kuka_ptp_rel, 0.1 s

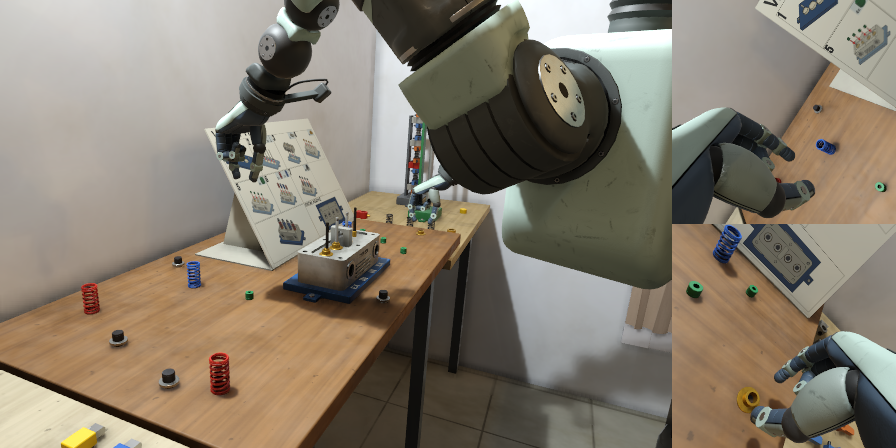R joints 113 52 33 81 15 -14 -67, 584 -351 39, -3 10 -99, 95 31 0, 17, tips 13 19 105, 13 60 105, 6 36 62, -8 34 55. L joints 151 24 34 118 48 -1 3, 510 197 217, 0 0 -100, -98 -22 1, 13, tips 12 -21 104, 13 -57 106, 5 -36 62, -8 -33 55. Torso joints 715. Base. Camera -137 584 350, 72 -64 -27, -66 -75 3

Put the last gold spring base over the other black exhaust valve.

R: PTP_REL {A1 -2.39, A2 0.27, A3 1.85, A4 -0.46, A5 -0.03, A6 0.83, A7 -0.89}
R: GRIP(16.9)
L: PTP_REL {A1 -0.20, A2 0.00, A3 -0.05, A4 0.12, A5 -0.07, A6 0.30, A7 0.10}
SET_torso({t1 1.8})
